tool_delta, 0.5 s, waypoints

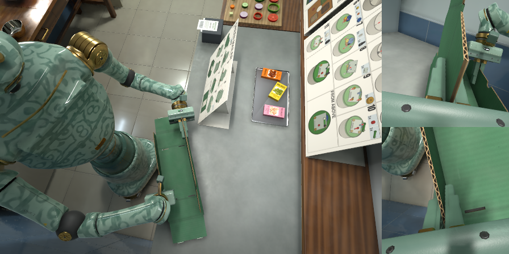R -159 931 70, -7 94 34, 98 1 19, 3. L -59 816 287, 18 -5 -98, -98 -4 -18, 3. Base. Camera 975, -4 93 37, 100 4 0

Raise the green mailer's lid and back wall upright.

R568541527502500493497 L505462417509500499497 B500500500
